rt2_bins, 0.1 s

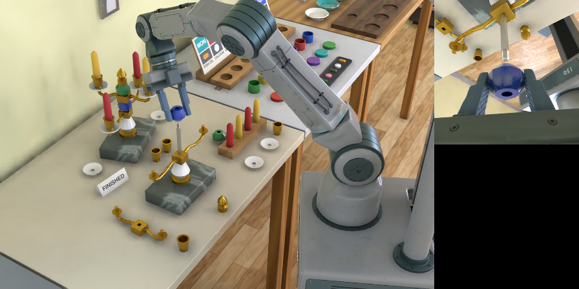R 487 -151 255, -30 38 -87, -80 -60 1, 41. Base. Camera 233 1153 1153, 9 -79 -60, -99 -11 -1

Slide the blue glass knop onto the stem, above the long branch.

0 127 128 124 128 128 128 173 128 128 128
